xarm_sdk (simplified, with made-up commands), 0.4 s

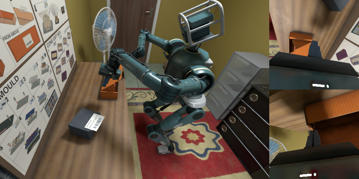R 504 -142 93, 80 0 -60, 2 100 3, 2. L 570 179 147, 34 -3 -94, 94 5 34, 0. Base. Camera 485 792 634, -12 -76 -64, -99 6 11
right.set_servo_cartesian([504.3, -142.2, 92.7, 177.3, 53.4, 177.0])
right.set_gripper_position(15)
left.set_servo_cartesian([570.1, 178.9, 147.0, 160.4, 2.7, 92.1])
left.set_gripper_position(0)
base.move(0.0, 0.0, 0.0)

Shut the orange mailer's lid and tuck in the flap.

right.set_servo_cartesian([504.4, -142.2, 92.3, 176.9, 53.5, 176.8])
right.set_gripper_position(0)
left.set_servo_cartesian([582.9, 139.6, 134.7, 166.3, -5.6, 61.1])
base.move(0.1, 0.0, 0.0)
